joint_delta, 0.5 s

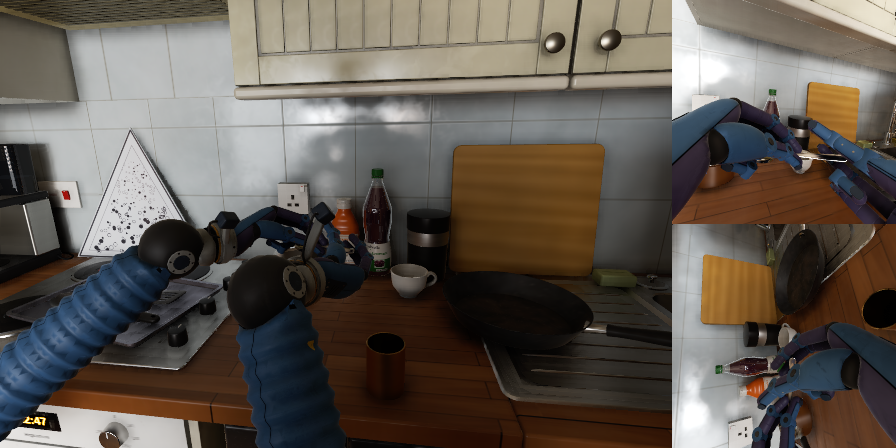R joints 33 0 -22 116 -34 -78 161, 814 -108 1135, 96 16 24, 28 -72 -63, 34, tips 15 17 145, 24 66 142, 6 65 142, -9 32 71. L joints 50 21 -38 103 36 -41 63, 826 -69 1107, 27 -85 -46, -89 -4 -45, 0, tips 14 -37 143, 24 -52 143, 6 -49 141, -9 -36 58. Torso joints 367. Camera 219 -199 1321, 95 15 -27, 15 -99 -2

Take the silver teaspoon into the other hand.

R499508503505519502485500t500501499i500500500m500500500r500500500 L483480523506480474546500t502491499i498508496m500502499r500500500
